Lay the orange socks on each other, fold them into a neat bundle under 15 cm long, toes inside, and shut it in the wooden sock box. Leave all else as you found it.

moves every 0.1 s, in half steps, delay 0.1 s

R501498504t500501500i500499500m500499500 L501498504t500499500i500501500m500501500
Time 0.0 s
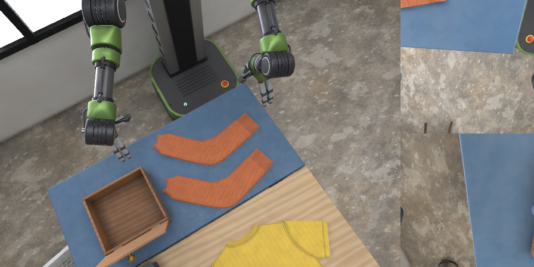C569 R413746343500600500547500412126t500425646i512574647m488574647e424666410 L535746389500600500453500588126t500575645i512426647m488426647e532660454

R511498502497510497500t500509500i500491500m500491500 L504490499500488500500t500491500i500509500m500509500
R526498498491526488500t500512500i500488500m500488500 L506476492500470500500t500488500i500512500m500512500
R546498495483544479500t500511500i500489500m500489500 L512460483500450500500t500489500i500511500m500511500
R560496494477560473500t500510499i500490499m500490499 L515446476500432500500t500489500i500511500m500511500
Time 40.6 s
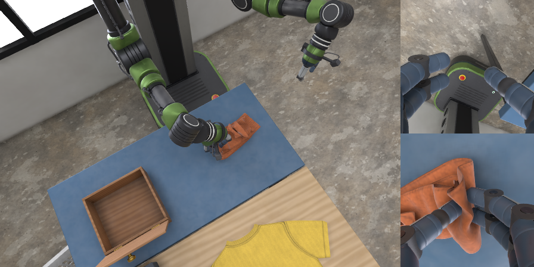C569 R500756338507600501405507469003t500487645i512507647m488507648e433712404 L579743399500600500438500422034t500526646i512475646m488475646e531715468

R556466554478438536500
R559472556476436537500
R559478556474434535500
R559490556470436530500
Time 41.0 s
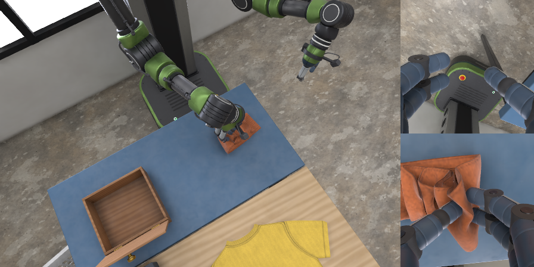C569 R509751346488598488423483438002t500488645i512507647m488508648e443708404 L579743398500600500438500422034t500526646i512475646m488475646e531715468

R559502556467436524500
R554514555466438523500
R552522551466444521500
R546526544469460516500
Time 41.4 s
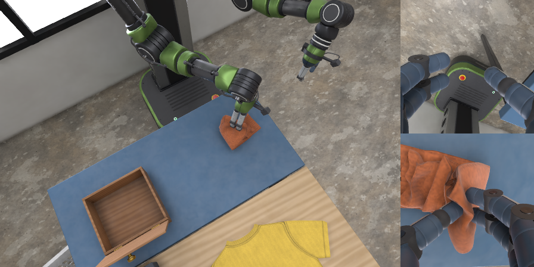C569 R519750355481591463456458420002t500489645i512507647m488507648e452707410 L580743399500600500438500422034t500526646i512475646m488475646e531715468

R539528540474478510500
R530526532479490507500
R523524525485494506500
R514514515490496502500
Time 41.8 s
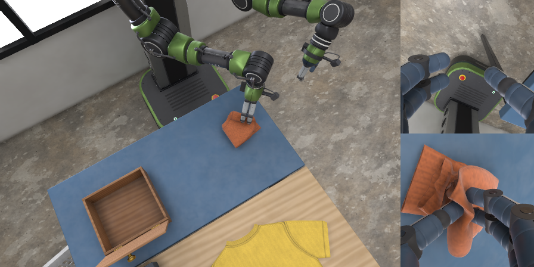C569 R527755362482582445475442422001t500489645i512507647m488507648e455707417 L580743399500600500438500422034t500526646i512475646m488475646e531715468

hold
hold
hold
hold
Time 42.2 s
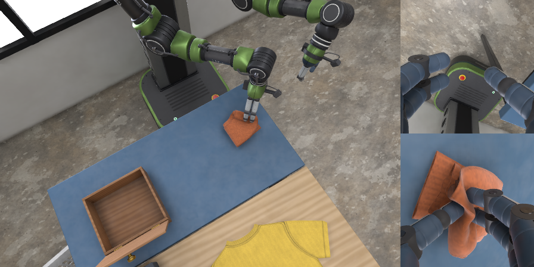C569 R529757364482579441477439425001t500489644i512507647m488507648e456707418 L579743399500600500438500422034t500526646i512475646m488475646e531715468

hold
R498500499
R496500499
hold
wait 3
